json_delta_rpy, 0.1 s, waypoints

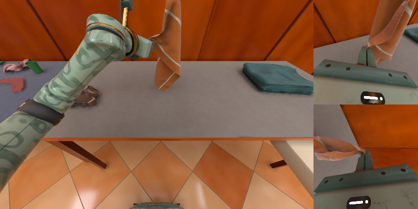R 697 -70 1269, 85 -12 -51, 51 -8 86, 2. L 657 34 1074, 88 -36 -31, -44 -87 -23, 2. Base. Head 0 48. Camera 217 0 1215, 67 0 -74, 0 -100 0

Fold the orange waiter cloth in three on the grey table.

{"right": {"position": {"x": 2.0, "y": -12.0, "z": -6.0}, "rotation": {"roll": 0.1, "pitch": 0.8, "yaw": 1.5}, "grip": 0.00}, "left": {"position": {"x": 0.0, "y": 30.0, "z": 30.0}, "rotation": {"roll": 11.8, "pitch": 0.5, "yaw": -2.3}, "grip": 0.00}, "head": {"pan": -0.2, "tilt": -0.2}}
